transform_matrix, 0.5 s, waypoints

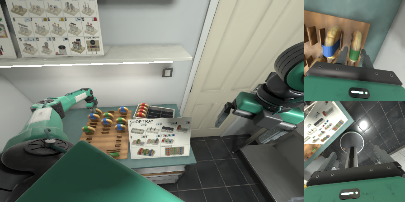R 403 -131 524, 0 0 -100, 0 -100 0, 110. L 482 799 83, 0 0 -100, 87 50 0, 38. Base. Head 26 43. Camera 130 38 810, 66 32 -68, 44 -90 0
right matrix: 1.000 -0.001 -0.002 0.403 -0.001 -1.000 0.000 -0.131 -0.002 0.000 -1.000 0.524; gripper: 0.110
left matrix: -0.502 0.865 -0.005 0.482 0.865 0.502 -0.001 0.799 0.001 -0.005 -1.000 0.083; gripper: 0.038
base: 0.000 0.000 0.000
head: 0.455 0.750

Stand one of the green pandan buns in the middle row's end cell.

right matrix: 1.000 -0.001 -0.002 0.403 -0.001 -1.000 -0.001 -0.130 -0.002 0.001 -1.000 0.524
left matrix: -0.501 0.865 -0.001 0.481 0.865 0.501 -0.001 0.799 0.000 -0.001 -1.000 0.084; gripper: 0.015
head: 0.453 0.749
